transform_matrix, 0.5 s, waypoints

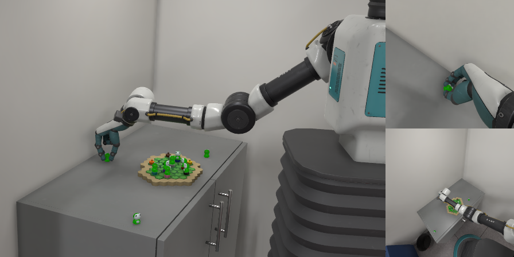R 649 -390 23, 0 0 -100, 94 -35 0, 8, tips 15 33 124, 24 55 126, 6 58 125, -10 40 63, -21 39 57. Base. Camera 390 1076 607, 0 -95 -31, -100 -2 7
matrix: 0.352 0.936 -0.005 0.649 0.936 -0.352 -0.003 -0.390 -0.005 -0.003 -1.000 0.023; gripper: 0.008; thumb: 0.015 0.033 0.124; index: 0.024 0.055 0.126; middle: 0.006 0.058 0.125; ring: -0.010 0.040 0.063; little: -0.021 0.039 0.057
base: 0.000 0.000 0.000

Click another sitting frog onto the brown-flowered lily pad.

matrix: 0.703 0.711 -0.001 0.554 0.711 -0.703 -0.003 -0.419 -0.003 0.001 -1.000 0.056; gripper: 0.000; thumb: 0.017 0.046 0.120; index: 0.022 0.047 0.123; middle: 0.006 0.052 0.123; ring: -0.010 0.041 0.058; little: -0.021 0.040 0.054
